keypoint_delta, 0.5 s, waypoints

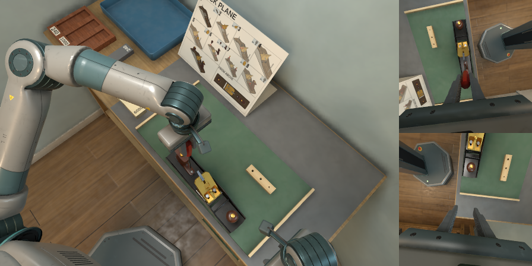R 202 820 -4, 0 100 0, 76 0 64, 48. L -35 753 279, 0 100 0, -76 0 -65, 24. Base. Camera 1012, 0 92 40, 100 0 0

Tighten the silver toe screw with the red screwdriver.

R500500500 L497499497525501509472501491 B500500500
